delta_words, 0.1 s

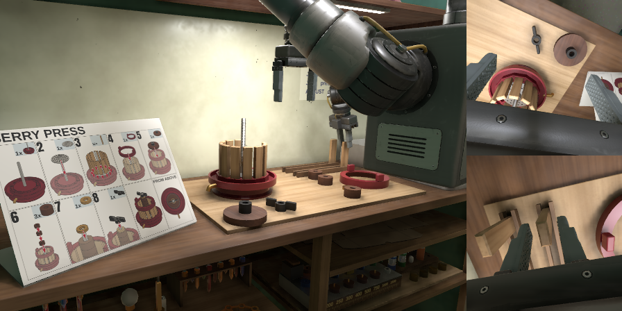R 462 246 1469, 22 97 12, 47 0 -88, 32. L 157 37 934, 0 100 0, -79 0 -62, 110. Base. Camera 1169, 0 20 98, 100 -2 0

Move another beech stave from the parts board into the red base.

R down 6 near 1 tipaway 0 L right 0
